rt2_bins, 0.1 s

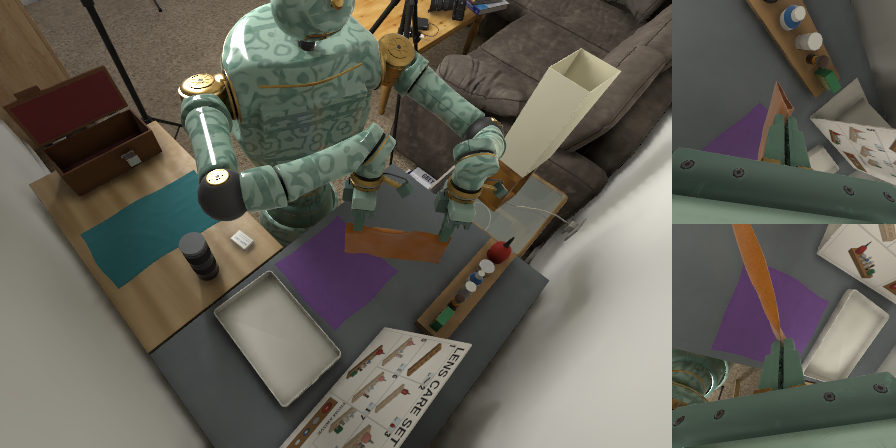R 442 -8 223, 21 -12 -97, 84 -49 25, 2. L 543 167 222, 22 -13 -97, 84 -49 25, 2. Base. Camera 808 -273 935, -46 26 -85, 40 91 6

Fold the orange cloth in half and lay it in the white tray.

0 128 128 128 128 128 128 255 128 128 128 128 128 128 255 128 130 115
